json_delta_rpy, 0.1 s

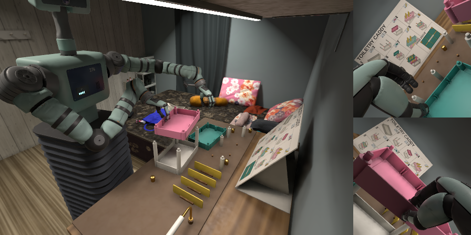R 420 78 1014, 32 -6 -95, 93 -16 32, 0, tips 12 35 104, 18 43 105, 3 45 105. L 567 326 999, 8 -5 -100, -87 48 -9, 30, tips 13 -18 104, 17 -61 105, 3 -60 105. Base. Camera 716 -581 1374, -31 84 -44, 94 33 -2

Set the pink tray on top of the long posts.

{"right": {"position": {"x": -2.0, "y": 1.7, "z": -5.9}, "rotation": {"roll": -0.5, "pitch": 0.0, "yaw": -0.6}}}
